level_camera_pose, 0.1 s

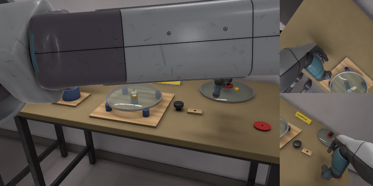R 270 396 823, 0 100 -2, 42 2 91, 35, tips 23 20 140, 23 97 142, 8 54 93. L -269 372 1139, 67 57 -47, 47 -82 -33, 43, tips 21 -27 153, 30 -89 155, 6 -90 154. Camera 525, -2 42 91, 100 5 0
R568599456500600498542502591035t500500500i500500500m500500500 L433593535567557453547418467043t500500500i500500500m500500500

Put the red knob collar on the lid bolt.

R580602451500600498542502591035 L433593535567557453547418467042t500499500m500499500
